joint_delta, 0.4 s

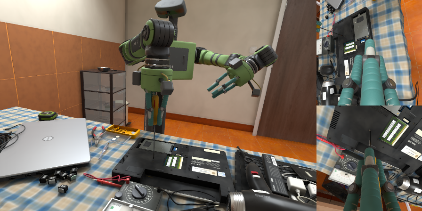R joints 85 32 -60 35 65 -102 159, 613 -381 163, 0 1 -100, -34 94 1, 15. L joints 81 3 -64 43 -65 86 94, 546 -99 218, -29 -73 -62, -86 49 -17, 24. Torso joints 648. Camera 1033 -600 340, -85 46 -27, 46 89 6

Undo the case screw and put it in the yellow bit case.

R497498500492498506494485
